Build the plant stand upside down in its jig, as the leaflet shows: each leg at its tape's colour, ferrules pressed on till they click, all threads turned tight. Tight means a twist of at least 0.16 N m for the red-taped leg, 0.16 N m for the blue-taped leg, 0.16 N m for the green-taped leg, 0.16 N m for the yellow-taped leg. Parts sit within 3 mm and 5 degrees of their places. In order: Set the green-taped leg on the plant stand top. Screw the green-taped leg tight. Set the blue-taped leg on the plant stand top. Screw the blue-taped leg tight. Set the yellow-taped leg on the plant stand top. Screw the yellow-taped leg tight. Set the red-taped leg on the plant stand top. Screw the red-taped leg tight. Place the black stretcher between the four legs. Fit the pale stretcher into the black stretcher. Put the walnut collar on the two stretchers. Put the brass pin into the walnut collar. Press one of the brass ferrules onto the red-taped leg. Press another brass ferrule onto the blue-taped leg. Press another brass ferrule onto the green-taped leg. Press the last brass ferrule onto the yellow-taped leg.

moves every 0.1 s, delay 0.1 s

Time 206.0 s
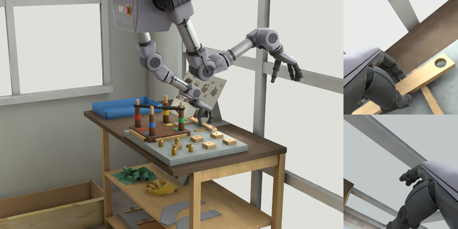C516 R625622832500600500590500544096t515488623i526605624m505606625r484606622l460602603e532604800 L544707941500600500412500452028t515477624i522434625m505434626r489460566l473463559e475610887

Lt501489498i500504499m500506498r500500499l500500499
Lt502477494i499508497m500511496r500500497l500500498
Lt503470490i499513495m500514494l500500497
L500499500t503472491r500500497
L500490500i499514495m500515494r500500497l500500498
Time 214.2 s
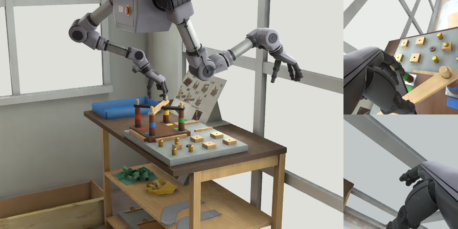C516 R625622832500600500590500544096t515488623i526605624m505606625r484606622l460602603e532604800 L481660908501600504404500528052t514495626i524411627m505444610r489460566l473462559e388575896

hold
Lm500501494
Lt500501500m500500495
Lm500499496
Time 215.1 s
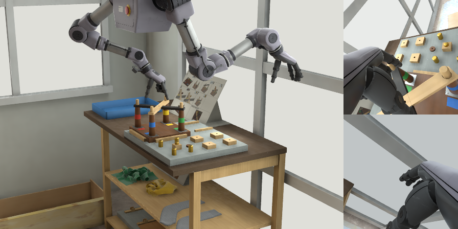C516 R625622831500600500590500544096t515488623i526605624m505606625r484606622l460602603e532604799 L481660908501600504404500528072t515512623i526395625m505456574r489460566l473462559e388575896

B463484474
B453480467
B445477462
B441476459
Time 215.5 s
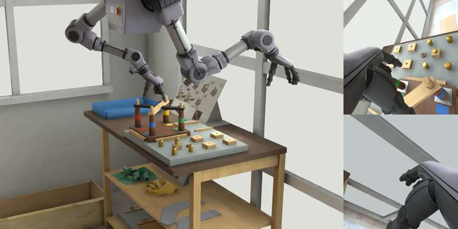C516 R616622809500600500593500537096t515488623i526605624m505606625r484606622l460602603e521603783 L477660896501600504406500535072t515512623i526395625m505456574r489460566l473462559e384575890

B440475458
B440475458
B445477461
B450480464
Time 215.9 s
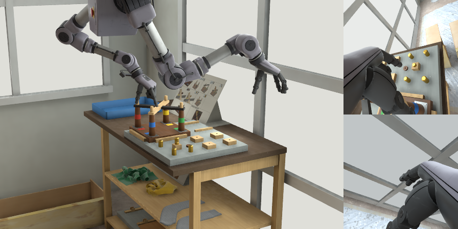C516 R598623775500600500596500527096t515488623i526605624m505606625r484606622l460602603e498604757 L470661876502600504411500545072t515512623i526395625m505456574r489460566l473462559e375575880

B459483471
B470487479
B481492487
B493497494
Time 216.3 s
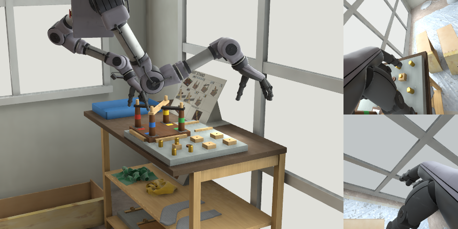C516 R577623745500600500599500517096t515488623i526605624m505606625r484606622l460602603e479604740 L460661859502600504416500554072t515512623i526395625m505456574r489460566l473462559e368575874

hold
hold
hold
hold
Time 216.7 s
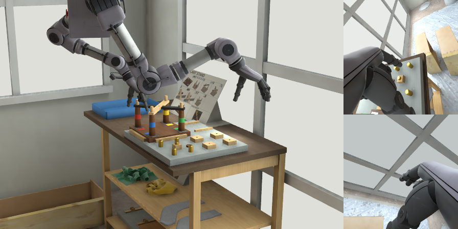C516 R576622743500600500599500516096t515488623i526605624m505606625r484606622l460602603e477604739 L460660858502600504416500555072t515512623i526395625m505456574r489460566l473462559e368575873

hold
L508506501500499500500t500498501i500505501
L518513502500498500500t500495501i499509501
L530519502499497500500t500492501i499511500
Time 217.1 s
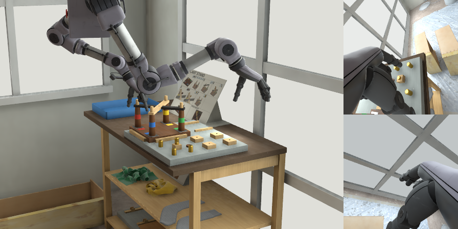C516 R575623743500600500599500516096t515488623i526605624m505606625r484606622l460602603e477604739 L461661858502600504416500554071t515512623i526397625m505456574r489460566l473462559e368577872

L538525503499497500500t500489501i499510500
L542528504500496500500t499488501i499510495
L545530504500495500500i499510490
L545530504499496501500t500496496i500510487
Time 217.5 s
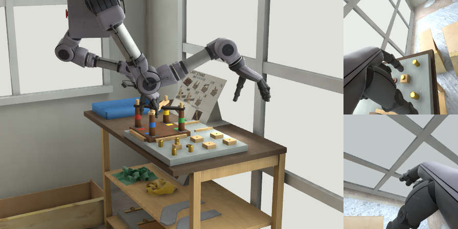C516 R575622743500600500599500516096t515488623i526605624m505606625r484606622l460602603e477604739 L476672859502600503414500550050t515499626i524412624m505456574r489460566l473462559e380595860

L546529503499496501500t500494491i499509489
L546530504500495500500t501492487i500504494
L544530504500495500500t501491487i500503498
L545531504500496500500t500490492i500503500
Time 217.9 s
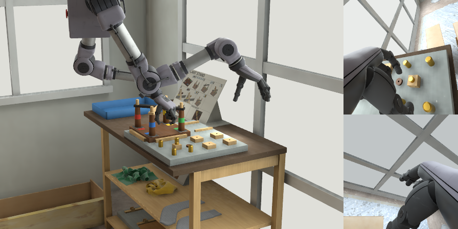C516 R575622742500600500599500516096t515488623i526605624m505606625r484606622l460602603e477604739 L495685861501600501410500545035t515490617i524424610m505456574r489460566l473462559e402608851

L545531504500496500500t500497502i500506499m500500499r500500499
L541531504500495500500t500501499i500501500m500501500r500501500
L535531504501496500500t500499498m500500501r500501500
L525528503501497500500t500498497m500500501
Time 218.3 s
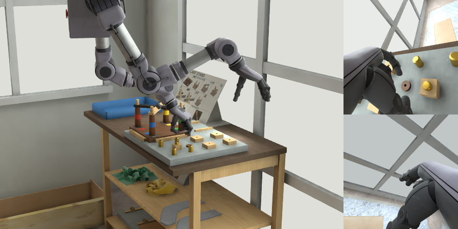C516 R575622742500600500599500516096t515488623i526605624m505606625r484606622l460602603e477604739 L514698863500600500408500539026t516484612i523429609m505457574r489460566l473462559e427612847

L513522502500498500500t500497499r500499500
L504514501
hold
hold
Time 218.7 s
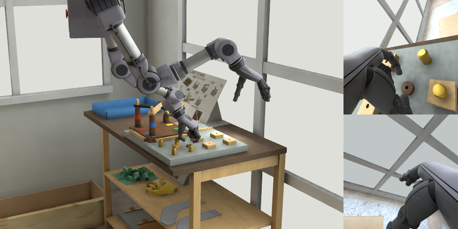C516 R575622743500600500599500516096t515488623i526605624m505606625r484606622l460602603e477604739 L521708863500600499407500536024t516481609i523427610m505457575r489460566l473462559e442610846

hold
hold
hold
L500503500
L500505500
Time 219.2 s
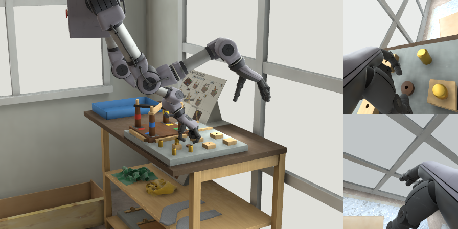C516 R575622743500600500599500516096t515488623i526605624m505606625r484606622l460602603e477604739 L521708863500600500407500536024t516481609i523427610m505457575r489460566l473462559e442610846

L501506501
L501505501
L500505501
L499506500
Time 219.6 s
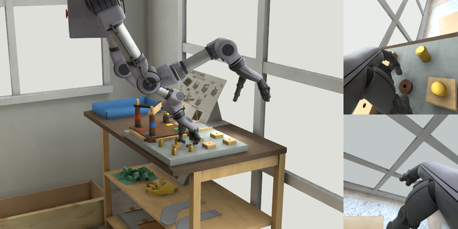C516 R575622742500600500599500516096t515488623i526605624m505606625r484606622l460602603e477604739 L521710864500600500407500536024t516481609i523427610m505457575r489460566l473462559e445610847

L500506500501500500500
L501505500
L500506500
L500506500
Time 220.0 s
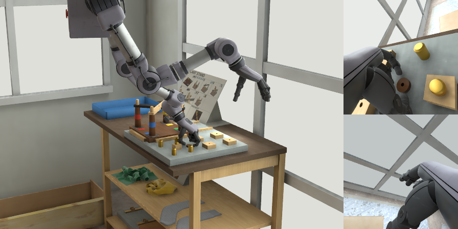C516 R575622742500600500599500516096t515488623i526605624m505606625r484606622l460602603e477604739 L521712864500600500407500536024t516481609i523427610m505457575r489460566l473462559e448609847

L500506500
L500499500
Lt499498501
L499500500
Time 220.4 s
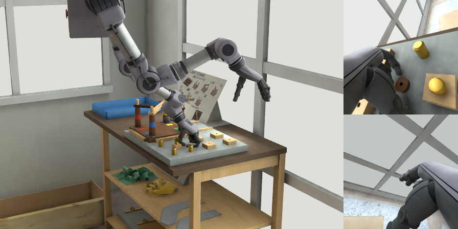C516 R575622743500600500599500516096t515488623i526605624m505606625r484606622l460602603e477603739 L521714864500600500407500536025t516482607i523428608m505457575r489460566l473462559e449608847

hold
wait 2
Lt500497500i500503500
Lt500495500i499505500
hold
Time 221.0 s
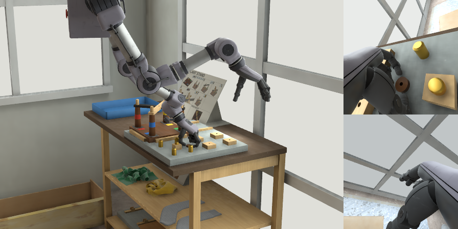C516 R575622742500600500599500516096t515488623i526605624m505606625r484606622l460602603e477604739 L521713864500600500407500536023t515480608i523428609m505457575r489460566l473462559e449608847

Li499505500
Li499505500
Lt500499500i500505500
Lt500498500i500505500
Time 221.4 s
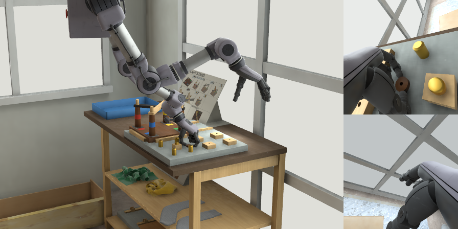C516 R575622743500600500599500516096t515488623i526605624m505606625r484606622l460602603e477604739 L521713864500600500407500536015t515475608i523434609m505457575r489460566l473462559e449608847

Lt500501500i500500501
Lt500498499i500502499m500500499r500500499
Lt501495498i500504497m500500497r500500497l500500498
L500495500i500504498
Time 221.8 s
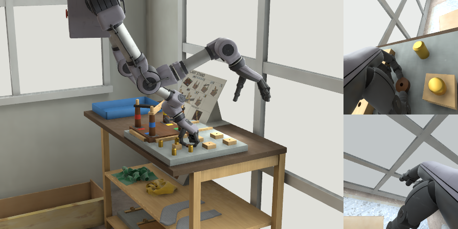C516 R575622743500600500599500516096t515488623i526605624m505606625r484606622l460602603e477604739 L521713864500600500407500536013t515475608i522437610m505457574r489460565l473462559e449608847

L501486500t500495499i499505498m500500497r500500497l500500497
L498475501m500500497r500500497
L495464503m500500497l500500498
L489458508m500500497r500500497l500500498
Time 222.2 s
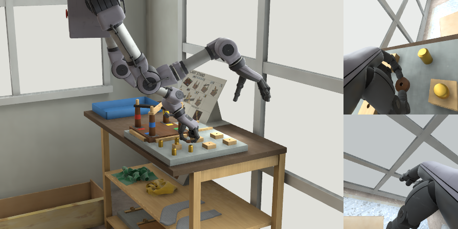C516 R575622742500600500599500516096t515488623i526605624m505606625r484606622l460602603e477604739 L521706864500600501407500536012t515474608i522437609m505456570r489459561l473462556e442610846

L482458513
L475462519m500500497r500499497l500499498
L470468523499500500500
L467472528m500500497r500499498l500499498
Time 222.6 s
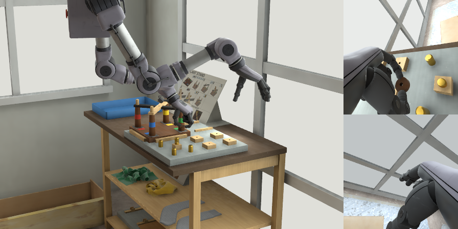C516 R575622742500600500599500516096t515488623i526605624m505606625r484606622l460602603e477604739 L513689870500600501407500536012t515473608i522437609m505456566r488459558l473462553e423611851

L467477531
L468479534
L470479537t501496499m500499498r500499499l500499499
L473480539
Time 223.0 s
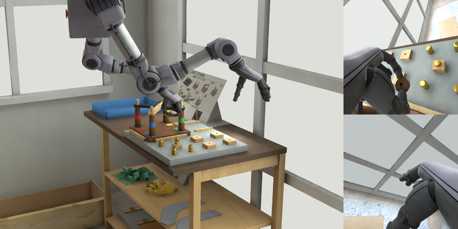C516 R575622743500600500599500516096t515488623i526605624m505606625r484606622l460602603e477604739 L499679884500600501407500536012t515473608i522437609m505456564r488458556l473461552e407603866

L476481541
L479482543
L482483544
L485489544
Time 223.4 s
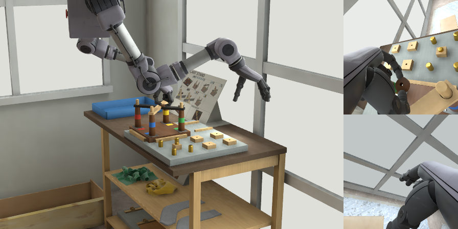C516 R575622743500600500599500516096t515488623i526605624m505606625r484606622l460602603e477604739 L489670901500600500407500536012t515473608i522437609m505455563r488457556l472460551e399588885

L487497544
L491506534
L495515519
L497516507
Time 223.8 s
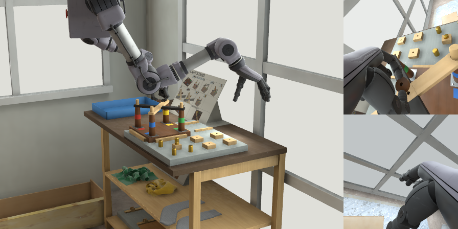C516 R575622743500600500599500516096t515488623i526605624m505606625r484606622l460602603e477604739 L484670917501600500407500536012t515473608i522437609m505455563r488457556l472460551e402578895

hold
L500502501
hold
hold
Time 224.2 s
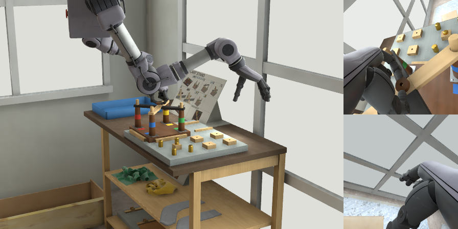C516 R575622743500600500599500516096t515488623i526605624m505606625r484606622l460602603e477604739 L483674918500600500407500536012t515473608i522437609m505455563r488457556l472460551e404582893

L500501500
L500503500
L501504500
L501504500
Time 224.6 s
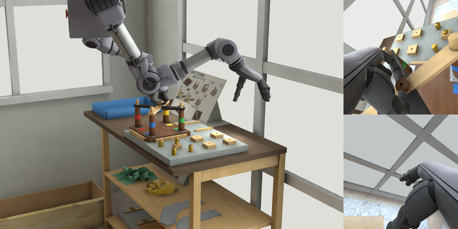C516 R575622743500600500599500516096t515488623i526605624m505606625r484606622l460602603e477604739 L483674918500600500407500536012t515473608i522437609m505455563r488457556l472460551e404582892

L500504500
L500505500
L500505500
L500500500
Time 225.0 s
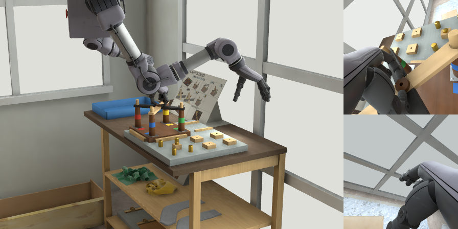C516 R575622743500600500599500516096t515488623i526605624m505606625r484606622l460602603e477604739 L484676918500600500407500536012t515473608i522437609m505455563r488457556l472460551e406584891

hold
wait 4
Lt501496499
L500501500t501498499i500502499
Lt500501500i500499500
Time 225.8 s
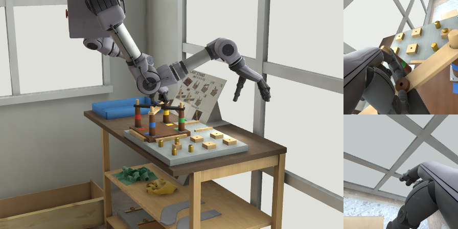C516 R575622743500600500599500516096t515488623i526605624m505606625r484606622l460602603e477604739 L484676918500600500407500536012t515473608i522437609m505455563r488457556l472460551e406584891

L500500500
L500498500i500499500
L500496500t500501500i500499500
L500488500t500502500i500498500
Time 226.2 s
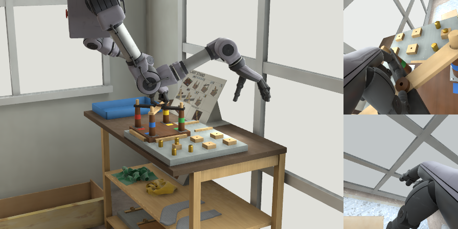C516 R575622742500600500599500516096t515488623i526605624m505606625r484606622l460602603e477604739 L484676918500600500407500536014t515475608i522435610m505455563r488457556l472460551e405584891

L501482496t500505500i500496500
L506485482t500503500m500500502r500501502l500501501
L512492465t500501500i500497500m500501506r500501505l500501504
L516502455t500498500r500501505l500501504
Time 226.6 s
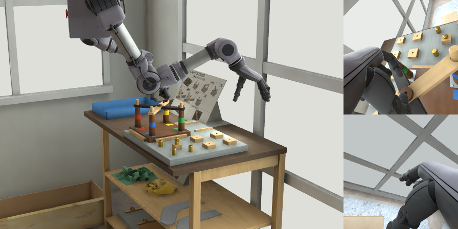C516 R575622743500600500599500516096t515488623i526605624m505606625r484606622l460602603e477604739 L485670913500600500407500536020t515479608i523432610m505456564r488458557l472461552e402579894

L518507451m500500506r500501506l500501505
L518511450m500500506r500501505l500501504
L518512450r500501504l500501503
L518512451m500500503l500500502
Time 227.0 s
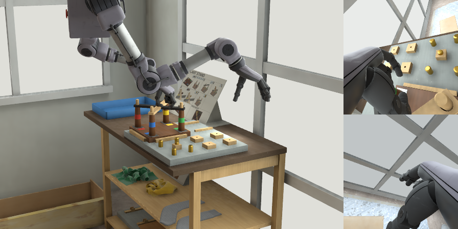C516 R575622742500600500599500516096t515488623i526605624m505606625r484606622l460602603e477604739 L493673893500600500407500536018t515477608i523431610m505456572r489459564l473462558e400591882

L518513451l500500501
L517514453
L517516453
L515522457
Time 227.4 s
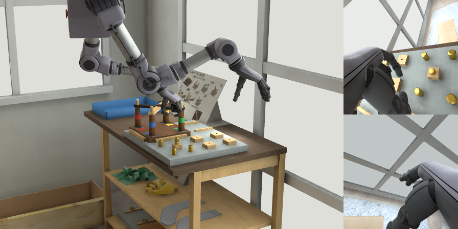C516 R575622742500600500599500516096t515488623i526605624m505606625r484606622l460602603e477604739 L500679872500600500407500536018t515476608i523431610m505456574r489460565l473462559e404605862

L514529460
L511536469
L508539478
L504535489
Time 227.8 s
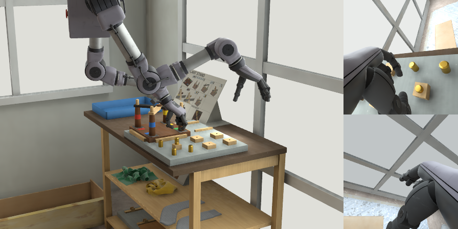C516 R575622742500600500599500516096t515488623i526605624m505606625r484606622l460602603e477604739 L506692857500600500407500536018t515476608i523431610m505456574r489460566l473462559e413612844

L501525496
L499514500
hold
hold
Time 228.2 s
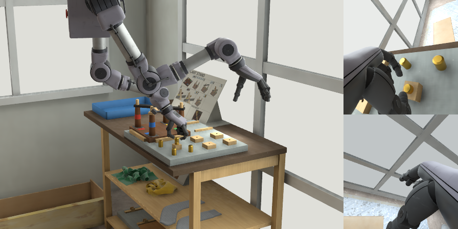C516 R575622743500600500599500516096t515488623i526605624m505606625r484606622l460602603e477604739 L506701855500600500407500536018t515476608i523431610m505456574r489460566l473462559e419613840

L500500500
L500501500
L500507500
L500513500
L500514500
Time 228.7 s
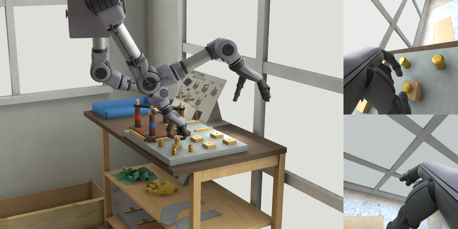C516 R575622743500600500599500516096t515488623i526605624m505606625r484606622l460602603e477604739 L506702855500600500407500536018t515476608i523431610m505456574r489460566l473462559e420613840

L500511500500500501500
L500506500
hold
hold
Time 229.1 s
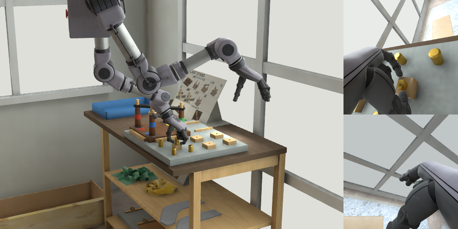C516 R575622742500600500599500516096t515488623i526605624m505606625r484606622l460602603e477604739 L506707855499600500407499536018t515476608i523431610m505456574r489460566l473462559e423613840

L500500500
Lt500499500i500502500
Lt500496500i499505500
hold
Lt500497500i499505500
Lt500498500i499505500
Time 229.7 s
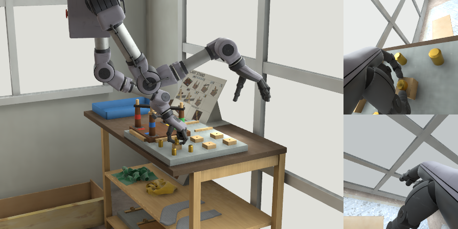C516 R575622743500600500599500516096t515488623i526605624m505606625r484606622l460602603e477604739 L506707855499600500407499536013t515474608i523435610m505456574r489460566l473462559e423613840

Lt500498500i499505500
Lt500498500i499505500
Lt500497500i499505500
Lt500501500i500501500
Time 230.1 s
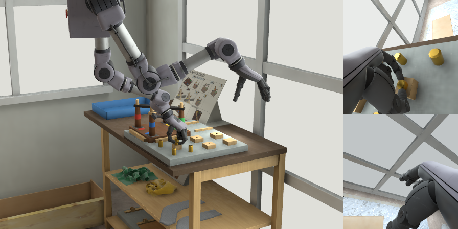C516 R575622743500600500599500516096t515488623i526605624m505606625r484606622l460602603e477604739 L506707855499600500407499536008t515471608i522441610m505456574r489460566l473462559e423613840

Lt501498499i500502498m500500499
Lt501495498i500504497m500500497r500500497l500500497
hold
L500498500t500494498i499505498m500500497r500500497
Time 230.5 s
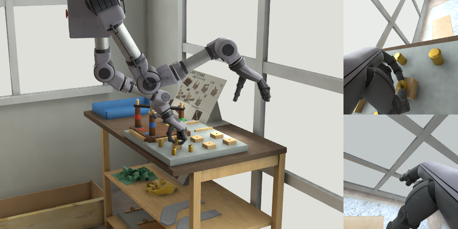C516 R575622742500600500599500516096t515488623i526605624m505606625r484606622l460602603e477604739 L506707855499600500407499536007t516471608i522442609m505456573r489460565l473462559e423613840

L500490500m500500497r500500497l500500498
L500480501i500506498m500500497l500500498
L498469506m500500497r500500497l500500498
L495461512m500500497r500499497l500499498
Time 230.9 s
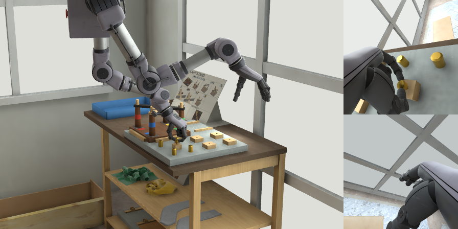C516 R575622742500600500599500516096t515488623i526605624m505606625r484606622l460602603e477604739 L506703855499600500407499536006t515470608i522442610m505456569r489460561l473462555e420613840

L491461524
L488465534m500500497r500499498l500499498
L485469542
L484474544
